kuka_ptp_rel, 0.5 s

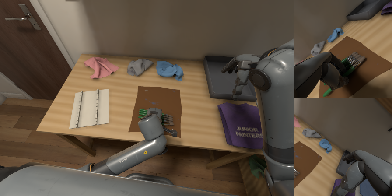R joints 17 31 -6 144 27 -115 34, 462 -230 308, 0 0 -100, 100 0 0, 96, tips 17 -13 122, 29 106 123, 6 107 125, -18 107 121. L joints -1 16 -56 113 -23 -78 57, 411 4 21, 0 0 -100, -100 3 0, 8, tips 17 -32 124, 24 -58 124, 6 -55 124, -13 -53 121. Torso joints 665. Base. Head 8 55. Camera 121 10 649, 57 8 -82, 14 -99 0

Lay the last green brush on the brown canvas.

L: GRIP(16.1)
L: SET_thumb({thumb_x 0.0, thumb_y 7.6, thumb_z 1.2})
L: SET_index({index_x 0.1, index_y -6.4, index_z 0.5})
L: SET_middle({middle_x 0.0, middle_y -7.5, middle_z 0.9})
L: SET_ring({ring_x 0.0, ring_y -6.2, ring_z 0.7})
